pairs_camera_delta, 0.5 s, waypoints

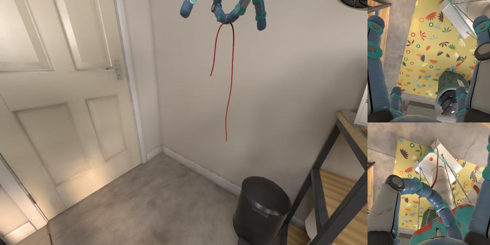R 82 -181 233, 0 92 40, 41 36 -84, 0, tips 0 -4 111, 86 0 116, 0 5 111, -87 0 116. L -361 -80 -18, 0 92 40, 90 -17 39, 126, tips 0 73 123, 73 0 123, 0 -73 123, -73 0 123. Base. Head -25 23. Camera 1040, 0 -91 -41

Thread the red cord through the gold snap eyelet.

R: position x=+0 y=+1 z=-13 rotation rx=+0.1 ry=-0.1 rz=-0.1 thumb thumb_x=+0 thumb_y=+3 thumb_z=-2 index index_x=+0 index_y=+0 index_z=+0 middle middle_x=+0 middle_y=-4 middle_z=-2 ring ring_x=+0 ring_y=+0 ring_z=+0 | L: position x=-1 y=+5 z=-13 rotation rx=+0.9 ry=+0.2 rz=-0.2 | base forward=+23 left=+9 turn_left=+13.6 | head pan=+0.0 tilt=-0.2
